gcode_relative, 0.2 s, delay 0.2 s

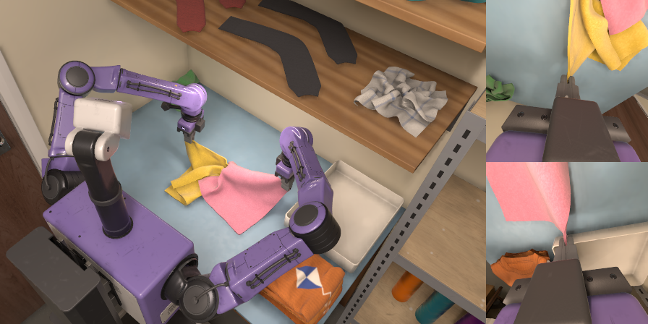R 553 -168 133, 0 0 -100, 100 -5 0, 3. L 512 214 127, 1 15 -99, -98 -19 -4, 3. Base. Camera -197 -507 1189, 53 37 -76, 61 -79 4

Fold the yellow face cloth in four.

T1 G91 G1 X-0.1 Y-0.3 Z0.2 A0.0 B0.0 C0.0 S1.9
T2 G91 G1 X-0.3 Y5.6 Z-0.1 A0.0 B0.0 C0.0 S0.0
